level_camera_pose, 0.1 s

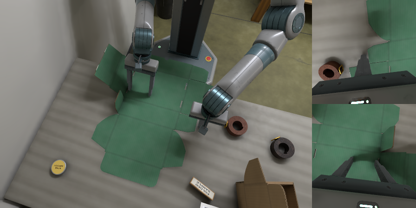R -75 868 426, -10 94 -33, -96 0 29, 84. L 186 864 259, 0 100 0, -96 0 29, 0. Base. Camera 1686, 0 92 38, 100 0 0
R481717357490594467404500529084 L546716315500600500404500529000 B500500500

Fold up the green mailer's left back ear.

R481720357490594467404500529084 L546719315500600500404500528000
